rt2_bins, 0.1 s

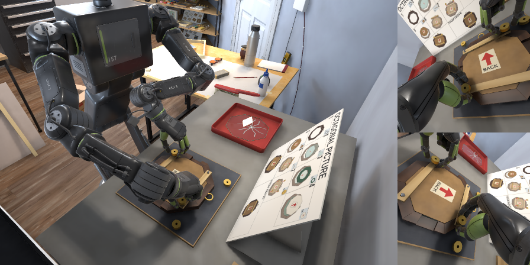R 595 -182 55, 0 0 -100, -4 100 0, 28, tips 15 26 124, 23 68 125, 6 68 125, -10 40 66, -21 39 59. L 434 -62 56, 1 0 -100, -91 -42 -1, 28, tips 15 -25 125, 24 -68 125, 6 -68 125, -10 -40 66, -22 -39 59. Base. Camera 879 -453 632, -50 59 -64, 74 67 4

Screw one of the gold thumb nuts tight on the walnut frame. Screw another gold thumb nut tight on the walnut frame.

0 128 128 128 128 128 128 204 128 130 128 128 126 128 128 126 128 128 128 128 128 128 128 128 128 128 128 128 128 207 128 126 128 128 130 128 128 130 128 128 128 128 128 128 128 128 128 128
